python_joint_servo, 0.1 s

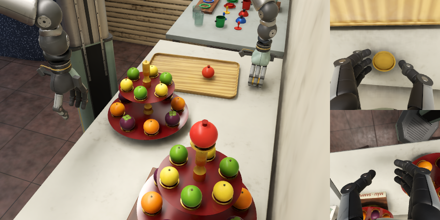R joints 99 55 -123 119 -65 -8 28, 419 -284 985, -1 0 -100, -54 84 0, 44, tips 0 -31 145, 23 29 146, 0 30 146, -23 29 146. L joints 73 56 -120 63 -45 10 49, 492 535 826, 1 -2 -100, -58 81 -2, 64, tips 0 42 145, 23 -40 146, 0 -40 147, -23 -40 146. Torso joints 887. Base. Camera 1198 -473 1585, -63 45 -63, 58 82 0
right.servo_j([1.722, 0.961, -2.145, 2.086, -1.133, -0.135, 0.495])
right.gripper.move(0.044)
right.move_thumb(0.000, -0.031, 0.145)
right.move_index(0.023, 0.029, 0.146)
right.move_middle(0.000, 0.030, 0.146)
right.move_ring(-0.023, 0.029, 0.146)
left.servo_j([1.273, 0.984, -2.087, 1.099, -0.788, 0.180, 0.850])
left.gripper.move(0.064)
left.move_thumb(0.000, 0.042, 0.145)
left.move_index(0.023, -0.040, 0.146)
left.move_middle(0.000, -0.040, 0.147)
left.move_ring(-0.023, -0.040, 0.146)
torso.move(0.887)
base.move(0.000, 0.000, 0.000)

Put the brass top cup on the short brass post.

right.move_middle(0.000, 0.031, 0.146)
left.servo_j([1.273, 0.983, -2.087, 1.098, -0.788, 0.181, 0.850])
left.gripper.move(0.045)
left.move_thumb(0.000, 0.031, 0.145)
left.move_index(0.023, -0.029, 0.146)
left.move_middle(0.000, -0.029, 0.147)
left.move_ring(-0.023, -0.029, 0.146)
